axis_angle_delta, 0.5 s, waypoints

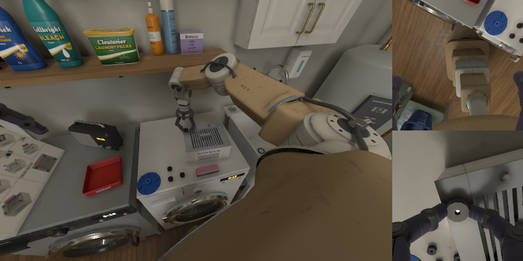R 498 -401 128, 1 0 -100, -78 -63 -1, 20, tips 0 -18 145, 0 18 146. L 398 95 486, 0 0 -100, 0 -100 0, 126, tips 0 75 146, 0 -74 147. Base. Head -45 44. Camera 75 -60 647, 51 -51 -70, -71 -71 0

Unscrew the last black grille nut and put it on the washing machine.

right position: 0.0 0.0 0.6; rotation: 0.00 0.00 1.00 42.2; gripper: 0.5; thumb: 0.0 1.4 -0.6; index: 0.0 -2.1 -0.9
left position: 0.0 0.0 0.0; rotation: -0.67 0.74 0.09 0.1
base: 0.0 0.0 0.0
